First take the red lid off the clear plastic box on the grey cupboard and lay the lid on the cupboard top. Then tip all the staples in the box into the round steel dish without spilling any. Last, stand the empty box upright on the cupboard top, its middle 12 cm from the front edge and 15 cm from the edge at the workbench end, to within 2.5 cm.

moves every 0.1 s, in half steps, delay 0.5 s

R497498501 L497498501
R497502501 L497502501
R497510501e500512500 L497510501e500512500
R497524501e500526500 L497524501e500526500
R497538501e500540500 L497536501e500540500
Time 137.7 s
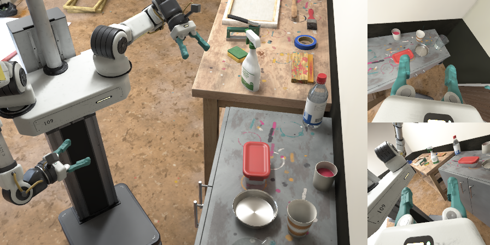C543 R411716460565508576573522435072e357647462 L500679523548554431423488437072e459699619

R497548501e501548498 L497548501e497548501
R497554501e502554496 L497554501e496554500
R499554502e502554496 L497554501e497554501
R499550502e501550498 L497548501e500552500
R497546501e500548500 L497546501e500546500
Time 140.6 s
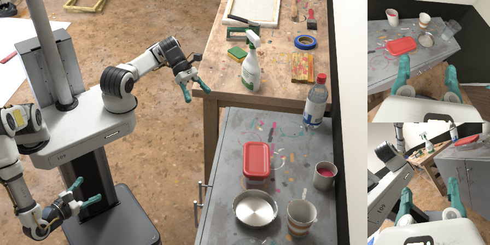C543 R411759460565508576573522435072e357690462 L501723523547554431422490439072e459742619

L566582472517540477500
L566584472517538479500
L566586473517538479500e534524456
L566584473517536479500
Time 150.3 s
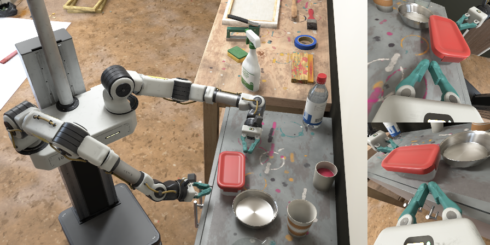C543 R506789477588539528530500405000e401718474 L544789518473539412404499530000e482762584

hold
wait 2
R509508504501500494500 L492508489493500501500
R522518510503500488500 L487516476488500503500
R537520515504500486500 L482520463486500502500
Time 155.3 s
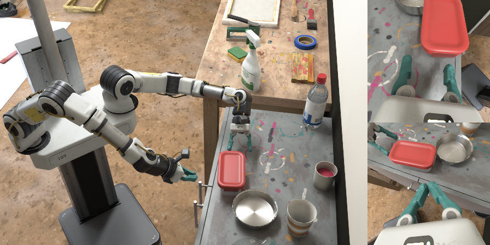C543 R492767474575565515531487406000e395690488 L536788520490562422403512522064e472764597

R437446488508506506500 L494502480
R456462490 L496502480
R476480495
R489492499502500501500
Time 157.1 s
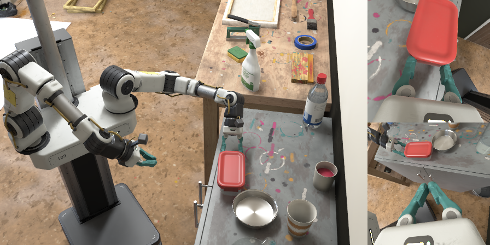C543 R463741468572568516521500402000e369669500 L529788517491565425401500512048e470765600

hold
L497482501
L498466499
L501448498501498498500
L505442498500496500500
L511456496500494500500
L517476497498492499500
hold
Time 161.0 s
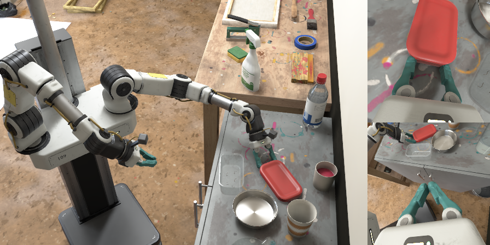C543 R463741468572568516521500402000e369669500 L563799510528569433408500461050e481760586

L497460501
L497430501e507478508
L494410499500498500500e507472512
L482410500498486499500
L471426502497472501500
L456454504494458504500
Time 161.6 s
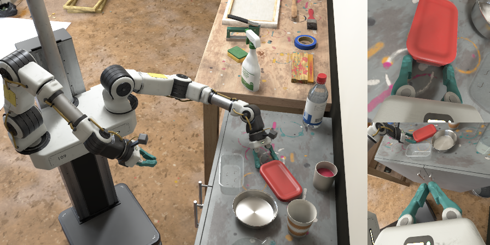C543 R463741468572568516521500402000e369669500 L563798510528569433408500461062e481760587

L445478505493450506500
L438494504493444506500e468512540
L436496505493442506500e470522526
L437496503491442505500
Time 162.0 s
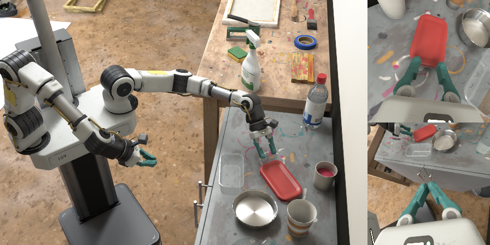C543 R463741468572568516521500402000e369669500 L562784510530569434409500458031e482755590

L438494506491442505500
L438496506492442507500
L438496509492442507500
L444498507493446506500
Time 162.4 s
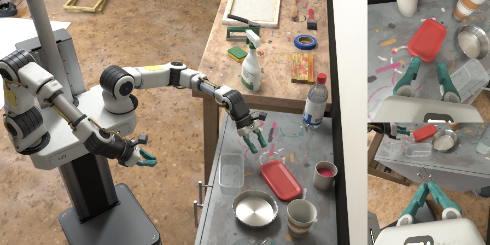C543 R463741468572568516521500402000e369669500 L553778512548568444426496432031e477753599

L451500506494454504500
L465510504496468503500
L479520501499482502500
L491518500
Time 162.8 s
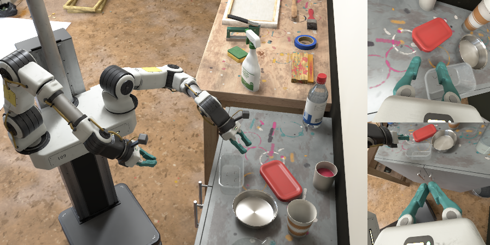C543 R463741468572568516521500402000e369668500 L541777513564567461457489410031e473759601

hold
hold
hold
L496514503502500501500e494512499
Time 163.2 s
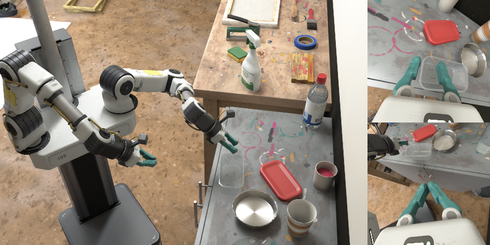C543 R463741468572568516521500402000e369668500 L532777514571567479486484402031e473762598

L496530505
L496544503
L496544503
L497542501499500502500
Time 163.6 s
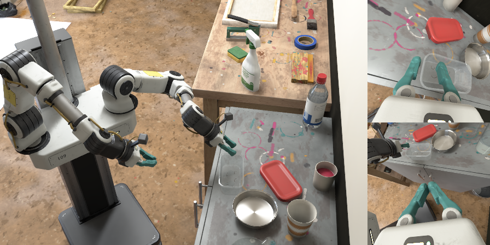C543 R463741468572568516521500402000e369668500 L531780514572567481489484402031e473763597

L497532501
L497518501
hold
hold
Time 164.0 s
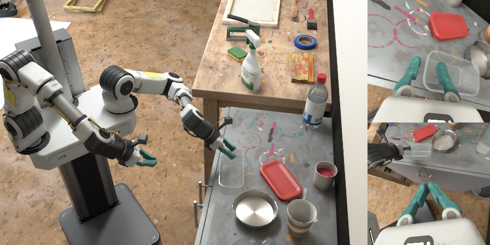C543 R463741468572568516521500402000e369669500 L531786514571568482489485402031e471766597

hold
L497496501500500500469
hold
hold
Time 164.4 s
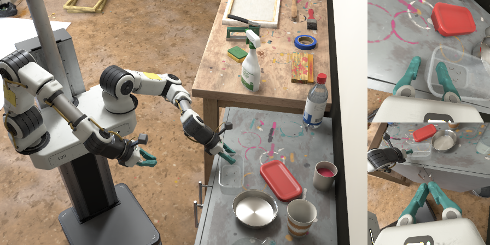C543 R463741468572568516521500402000e369669500 L531792514571568482489484402031e469768598

hold
hold
hold
hold
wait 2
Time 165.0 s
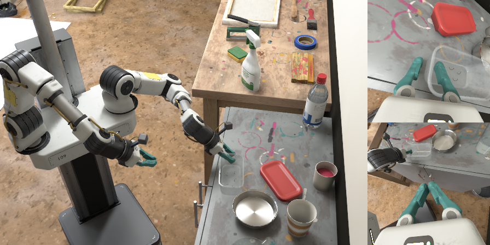C543 R463741468572568516521500402000e369669500 L531792514571568482489484402013e470768598

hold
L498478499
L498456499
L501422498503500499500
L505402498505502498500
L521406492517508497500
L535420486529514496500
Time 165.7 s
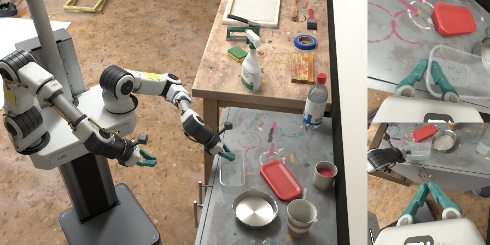C543 R463741468572568516521500402000e369669500 L531792514571568482489485402002e470768598

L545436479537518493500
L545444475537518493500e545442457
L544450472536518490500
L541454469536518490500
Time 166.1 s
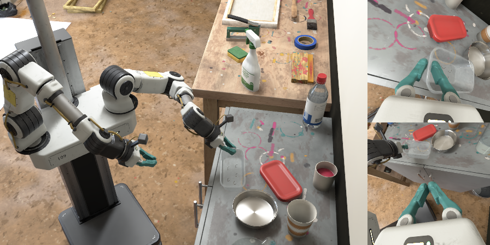C543 R463741468572568516521500402000e369669500 L531779514571569483489486402006e474763597

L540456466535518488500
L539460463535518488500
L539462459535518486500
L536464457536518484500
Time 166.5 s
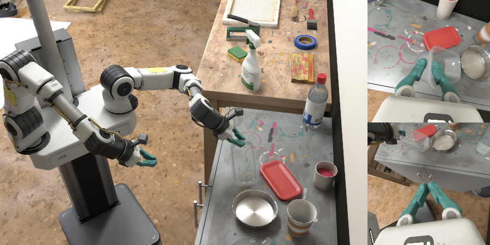C543 R463741468572568516521500402000e369669500 L539767511571569490479508403008e484750590

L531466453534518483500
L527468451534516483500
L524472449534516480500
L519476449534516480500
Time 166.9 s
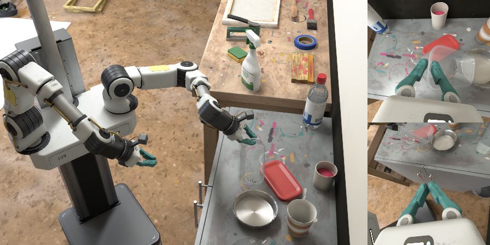C543 R463741468572568516521500402000e369669500 L548758504575566497469532411003e490740580

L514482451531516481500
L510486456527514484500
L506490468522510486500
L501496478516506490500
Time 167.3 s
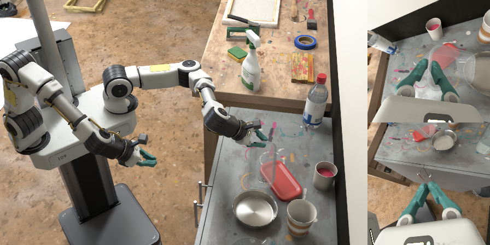C543 R463741468572568516521500402000e369669500 L555752494581558503464555425003e492731568

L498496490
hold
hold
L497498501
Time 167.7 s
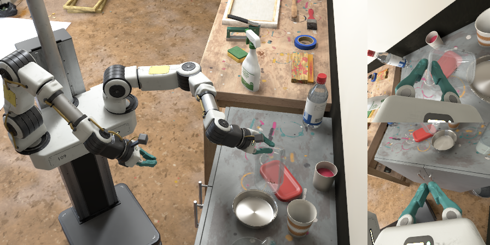C543 R463741468572568516521500402000e369669500 L558748485588547506465573442003e492726558

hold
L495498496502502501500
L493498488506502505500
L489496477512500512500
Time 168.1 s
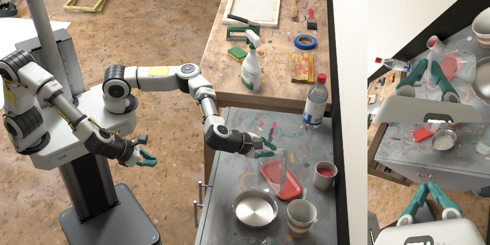C543 R463741468572568516521500402000e369669500 L559748482590543507466579448003e492725555

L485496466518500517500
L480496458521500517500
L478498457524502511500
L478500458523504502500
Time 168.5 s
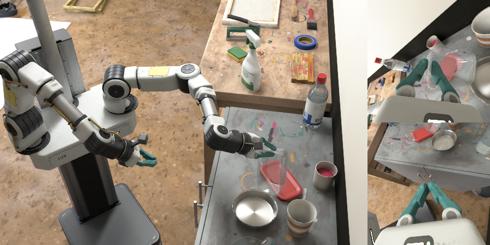C543 R463741468572568516521500402000e369669500 L559748481590543507466579449003e492726554

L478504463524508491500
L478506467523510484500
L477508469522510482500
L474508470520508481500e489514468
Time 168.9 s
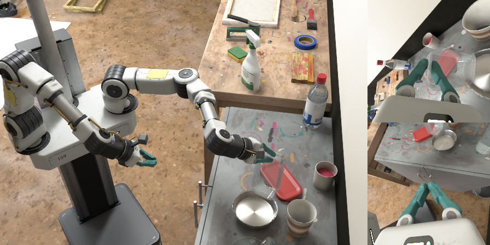C543 R463741468572568516521500402000e369669500 L556748474585551513457581459003e490724545

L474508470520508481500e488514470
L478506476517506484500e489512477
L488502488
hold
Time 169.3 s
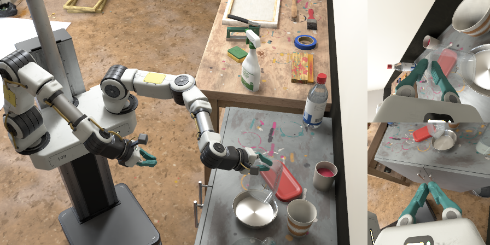C543 R463741468572568516521500402000e369669500 L553750467588544516461588475003e487724536

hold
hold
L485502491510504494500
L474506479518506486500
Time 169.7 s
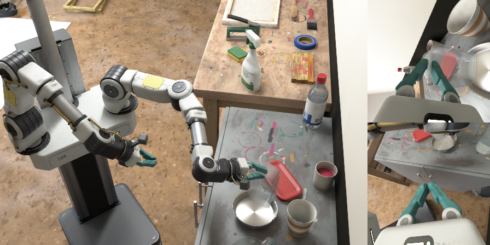C543 R463741468572568516521500402000e369669500 L549751462593532516470595487003e485726531

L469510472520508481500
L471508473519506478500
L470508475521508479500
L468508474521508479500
